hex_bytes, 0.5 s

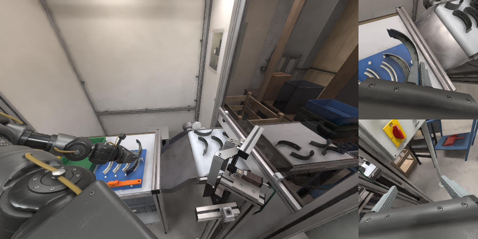R 461 624 -111, 48 50 72, 71 25 -65, 110. L -247 560 441, 37 75 56, 84 0 -55, 5. Base. Head 34 36. Camera 695, 0 58 81, 100 0 0

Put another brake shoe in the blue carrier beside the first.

8008008008008008000004C05556A57F77FC800FFE800800800800800
